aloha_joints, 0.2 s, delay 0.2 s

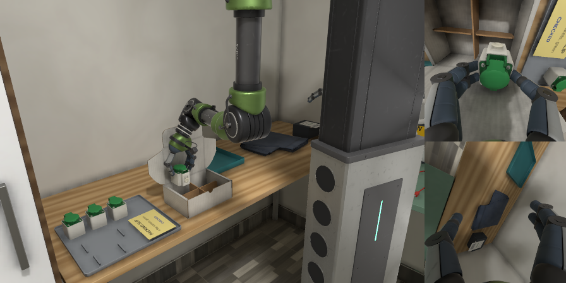R joints 34 -10 122 0 -100 -86, 427 -350 291, 53 41 -74, 37 68 64, 118, tips 0 -68 146, 12 67 147, -12 67 147. L joints 2 -6 95 -40 -91 -72, 434 310 138, 15 3 -99, -29 96 -1, 49, tips 0 33 145, 12 -33 146, -12 -33 146. Torso joints 821. Base. Camera -629 618 653, 86 -36 -35, -40 -92 -3
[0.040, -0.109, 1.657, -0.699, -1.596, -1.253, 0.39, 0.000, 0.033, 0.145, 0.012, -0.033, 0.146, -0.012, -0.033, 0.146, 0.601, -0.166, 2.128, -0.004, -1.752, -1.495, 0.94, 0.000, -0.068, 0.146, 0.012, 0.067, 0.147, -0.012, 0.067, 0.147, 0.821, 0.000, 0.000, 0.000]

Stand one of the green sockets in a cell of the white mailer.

[0.041, -0.089, 1.573, -0.700, -1.545, -1.212, 0.27, 0.000, 0.009, 0.138, 0.012, -0.011, 0.141, -0.012, -0.011, 0.141, 0.601, -0.166, 2.128, -0.004, -1.752, -1.495, 0.93, 0.000, -0.068, 0.146, 0.012, 0.066, 0.147, -0.012, 0.066, 0.147, 0.821, 0.000, 0.000, 0.000]
